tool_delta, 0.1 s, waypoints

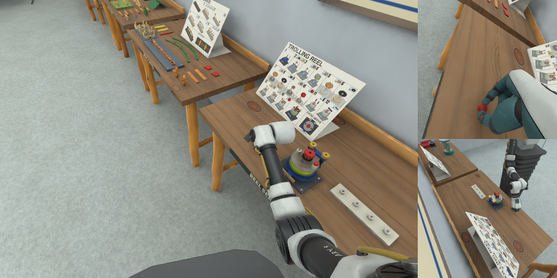R 202 670 537, 0 100 0, -16 0 99, 4, tips 15 34 124, 16 60 126, 7 45 64, -10 41 57, -22 41 51. Base. Camera 1554, 0 76 65, 100 0 0

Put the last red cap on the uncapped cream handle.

R483487446500501517496t501509497i500491497m500500500r500500500l500500500 B499500500
